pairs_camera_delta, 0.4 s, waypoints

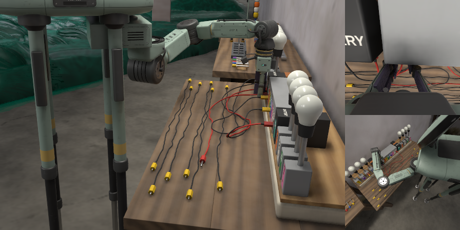R 346 -91 1579, -2 93 37, -12 37 -92, 23. Base. Camera 588, 2 -93 -37

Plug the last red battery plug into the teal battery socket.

position x=-3 y=-17 z=-8 rotation rx=+0.0 ry=+0.2 rz=+0.1
